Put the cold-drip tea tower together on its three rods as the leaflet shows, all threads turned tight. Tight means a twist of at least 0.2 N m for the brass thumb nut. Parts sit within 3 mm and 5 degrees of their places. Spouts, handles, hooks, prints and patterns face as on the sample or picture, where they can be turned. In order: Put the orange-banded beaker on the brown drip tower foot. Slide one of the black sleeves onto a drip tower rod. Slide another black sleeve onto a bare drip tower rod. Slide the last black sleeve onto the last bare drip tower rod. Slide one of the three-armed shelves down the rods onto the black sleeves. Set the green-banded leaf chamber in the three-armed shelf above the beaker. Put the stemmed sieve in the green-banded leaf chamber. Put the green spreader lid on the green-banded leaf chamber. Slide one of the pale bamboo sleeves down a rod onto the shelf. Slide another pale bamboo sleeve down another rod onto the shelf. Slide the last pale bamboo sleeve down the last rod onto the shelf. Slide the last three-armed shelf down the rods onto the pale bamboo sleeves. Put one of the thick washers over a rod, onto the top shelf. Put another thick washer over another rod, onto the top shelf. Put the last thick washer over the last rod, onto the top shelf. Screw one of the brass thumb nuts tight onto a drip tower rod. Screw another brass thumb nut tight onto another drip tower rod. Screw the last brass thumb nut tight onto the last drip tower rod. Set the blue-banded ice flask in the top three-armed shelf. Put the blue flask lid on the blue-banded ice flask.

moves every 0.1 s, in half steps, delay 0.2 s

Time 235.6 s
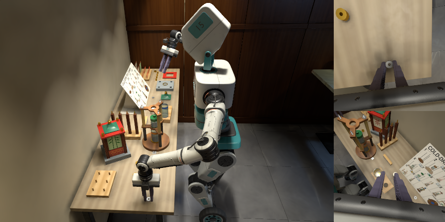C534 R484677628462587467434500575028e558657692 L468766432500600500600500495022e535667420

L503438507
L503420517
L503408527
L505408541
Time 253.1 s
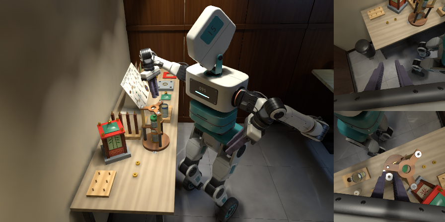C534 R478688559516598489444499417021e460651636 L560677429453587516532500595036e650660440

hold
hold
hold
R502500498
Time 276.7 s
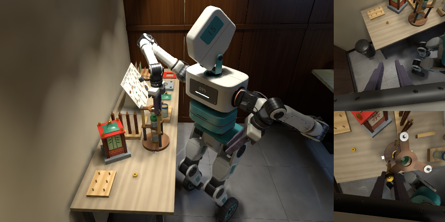C534 R480695528500600500555500583024e465611600 L560677429453587516532500595036e650661440

hold
R500500500500504500500
hold
hold
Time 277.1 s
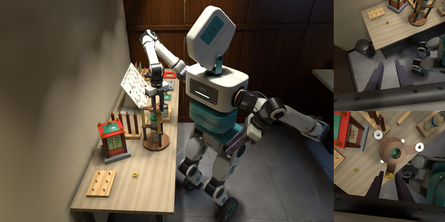C534 R481695527500600500583500556036e467609599 L560677429453587516532500595036e650661440

R500502500500452500500
R500502500500406500500
R498500500500390500500
R498498500500390500500e478526498
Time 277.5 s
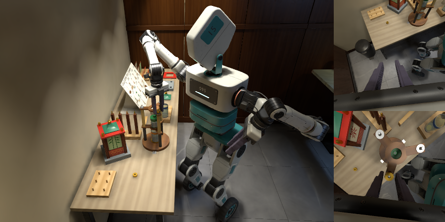C534 R481695527500600500567500574036e464612599 L560677429453587516532500595036e650661440

R500500500500390500500
R502500500500390500500
R500500500500390500500
R500500500500390500500e482524497
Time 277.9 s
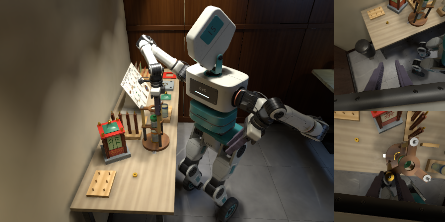C534 R481695527500600500491500600036e459618599 L560677429453587516532500595036e650661440

R500500500500390500500
R500500500500390500500
R498502502500390500500e486522498
R500502500500390500500
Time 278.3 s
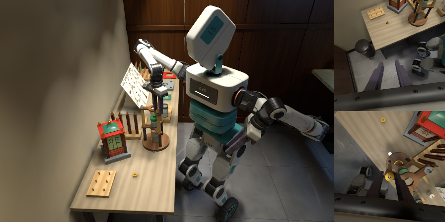C534 R481694527500600500420500560036e455624598 L560677429453587516532500595036e650660440

R500500500500390500500
R500500500500390500500e489522496
R500500500500390500500
R500500500500390500500
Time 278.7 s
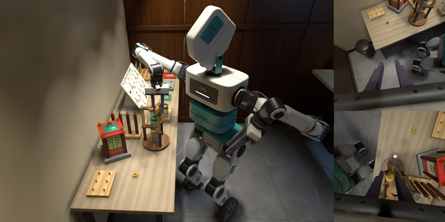C534 R481695527500600500402500481036e452629597 L560677429453587516532500595036e650660440

R500500500500390498500e493520495
R500500500500390500500
R500500500500390500500
R500500500502390500500e491518492
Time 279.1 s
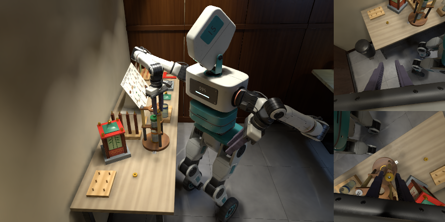C534 R481695528500600500448500415036e450634596 L560677429453587516532500595036e650661440

R500500500500390500500
R500500500500388500500e493516495
R500502500500388500500
R500500500500390500500
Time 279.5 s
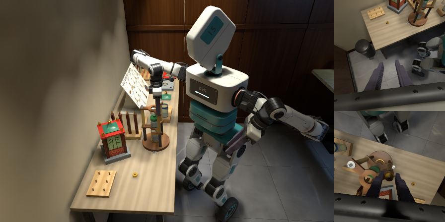C534 R481695528500600500528500404036e449638595 L560677429453587516532500595036e650660440

R500500500500390500500e497514493
R500500500500398500500
R500500500500436500500
hold
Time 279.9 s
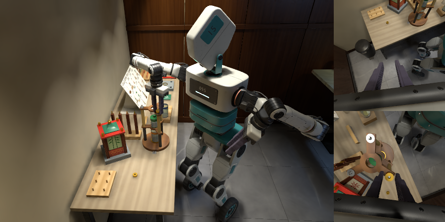C534 R481695527500600500590500456036e447642594 L560677429453587516532500595036e650661440

hold
R502500500500500500482
hold
R500500500
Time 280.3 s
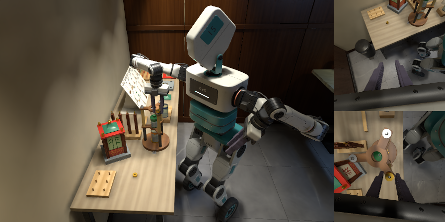C534 R481695527500600500596500473036e447643593 L560677429453587516532500595036e650661440

hold
hold
hold
R500500500500546500493
R500500500500592500500
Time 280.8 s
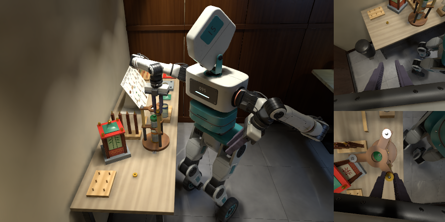C534 R481695528500600500596500474025e447643593 L560677429453587516532500595036e650661440

R500500500500610500500e508478503
R500500500500610500500
R500500500500610500500
R500500500502610500500e508478503
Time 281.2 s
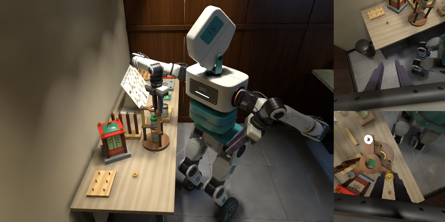C534 R481695528500600500561500420025e448639595 L560677429453587516532500595036e650660440

R500500500500610500500
R500500500500610500500
R500500500500612500500e509478506
R500500500500612500500
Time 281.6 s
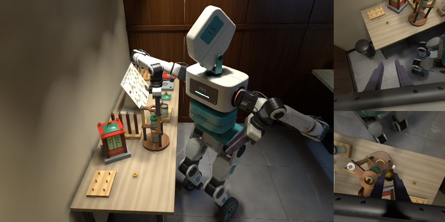C534 R481695528500600500482500402025e450635595 L560677429453587516532500595036e650660440

R500500500500610500500
R500500500500610500500e511476506
R500500500500610500500
R500500500500610500500
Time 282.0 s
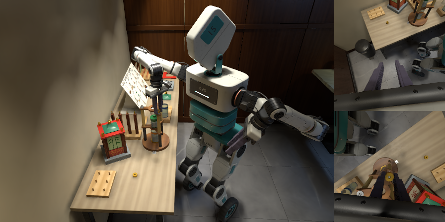C534 R481695527500600500415500447025e452630597 L560677429453587516532500595036e650660440

R500500500500610500500e513476504
R502500500500610500500
R502500500500610500500
R502500500500610500500e515474505
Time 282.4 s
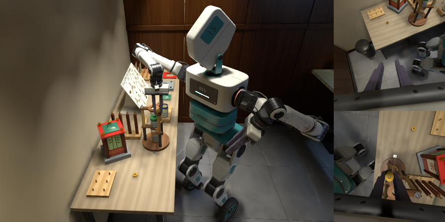C534 R481695527500600500404500528025e455625598 L560677429453587516532500595036e650660440

R502500500500612500500
R502500500500612500500
R502500500500610500500e520472503
R502500500500610500500
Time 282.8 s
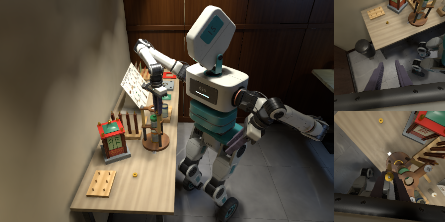C534 R481695527500600500456500590025e458620599 L560677429453587516532500595036e650660440

R502500500500610500500
R502500500500610500500e526470501
R502500500500610500500
R502500500500602500511
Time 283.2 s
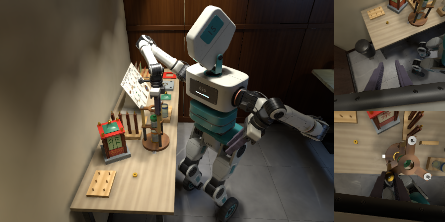C534 R481695528500600500537500593025e463613599 L560677429453587516532500595036e650660440

R500500500500564500500
hold
hold
R500500500500500500500
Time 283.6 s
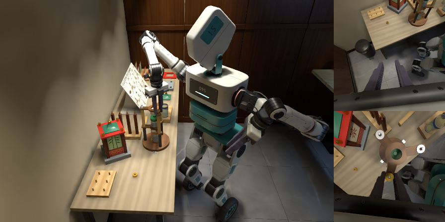C534 R481695528500600500583500556036e466610599 L560677429453587516532500595036e650661440

hold
hold
R500500500500452500500
R500500500500406500500e480522501
R500500500500392500500
